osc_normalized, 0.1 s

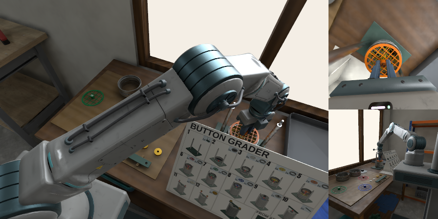R 550 -427 121, 0 1 -100, 60 -80 0, 17. Base. Camera 59 -264 753, 59 21 -78, 35 -94 2

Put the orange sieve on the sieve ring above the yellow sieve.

[0.001, 0.001, -0.030, 0.000, 0.000, 0.000, 1.00, 0.000, 0.000, 0.000]
